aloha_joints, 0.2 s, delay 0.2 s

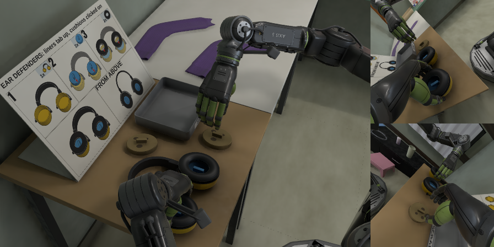R joints 85 19 -69 75 -67 80 130, 481 26 92, -3 10 -100, -26 96 10, 43, tips 15 19 124, 21 79 126, 4 74 125, -12 77 122, -27 76 109. L joints 50 68 -33 108 106 -84 -42, 412 285 48, 3 1 -100, -26 97 0, 76, tips 15 -3 125, 21 -95 126, 4 -94 125, -12 -91 122, -28 -91 109. Torso joints 230. Camera 135 601 760, 43 -54 -72, -78 -63 1
[0.872, 1.189, -0.578, 1.880, 1.843, -1.457, -0.725, 0.79, 0.015, -0.003, 0.125, 0.021, -0.095, 0.126, 0.004, -0.094, 0.125, -0.012, -0.091, 0.122, -0.028, -0.091, 0.109, 1.491, 0.332, -1.206, 1.308, -1.166, 1.390, 2.277, 0.45, 0.015, 0.019, 0.124, 0.021, 0.079, 0.126, 0.004, 0.074, 0.125, -0.012, 0.077, 0.122, -0.027, 0.076, 0.109, 0.230]

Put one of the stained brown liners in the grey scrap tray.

[0.877, 1.187, -0.577, 1.876, 1.844, -1.465, -0.722, 0.63, 0.015, -0.042, 0.119, 0.020, -0.075, 0.127, 0.005, -0.081, 0.124, -0.013, -0.085, 0.122, -0.028, -0.092, 0.109, 1.434, 0.330, -1.229, 1.311, -1.189, 1.358, 2.228, 0.26, 0.015, 0.028, 0.124, 0.021, 0.067, 0.126, 0.004, 0.065, 0.125, -0.012, 0.066, 0.122, -0.027, 0.068, 0.109, 0.230]
